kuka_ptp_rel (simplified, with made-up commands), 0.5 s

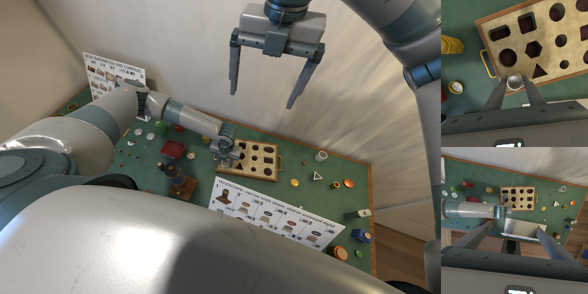R joints 91 7 -63 113 -78 115 -72, 441 34 527, 0 0 -100, 0 -100 0, 128. L joints 60 31 -104 110 55 -74 87, 446 116 51, 0 0 -100, 0 -100 0, 49. Torso joints 885. Base. Camera 119 24 813, 46 17 -87, 34 -94 0

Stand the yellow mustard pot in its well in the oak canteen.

R: PTP_REL {A1 0.00, A2 -0.03, A3 -0.02, A4 -0.05, A5 -0.03, A6 0.00, A7 -0.03}
L: PTP_REL {A1 3.06, A2 5.08, A3 2.95, A4 0.88, A5 4.74, A6 -0.91, A7 1.04}
